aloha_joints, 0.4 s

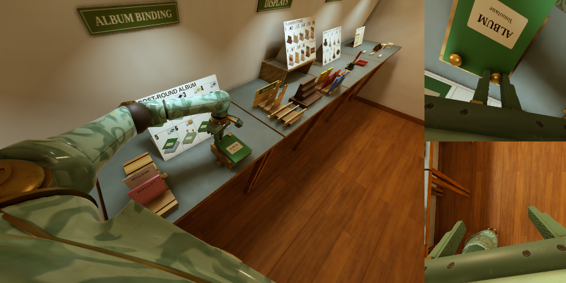R joints 53 120 -22 132 -99 93 11, 305 -433 421, 42 -10 -90, -21 -98 1, 110. L joints 70 31 -76 76 102 -103 153, 534 201 89, 0 -1 -100, -97 22 -1, 19. Torso joints 416. Base. Head 26 49. Camera 113 33 590, 59 28 -75, 43 -90 0
[1.214, 0.543, -1.325, 1.329, 1.782, -1.805, 2.665, 0.17, 0.917, 2.090, -0.385, 2.306, -1.736, 1.626, 0.194, 1.00, 0.416, 0.000, 0.000, 0.000, 0.446, 0.851]

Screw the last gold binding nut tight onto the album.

[1.179, 0.535, -1.264, 1.326, 1.768, -1.846, 1.782, 0.00, 0.919, 2.091, -0.385, 2.308, -1.735, 1.626, 0.195, 1.00, 0.416, 0.000, 0.000, 0.000, 0.444, 0.850]
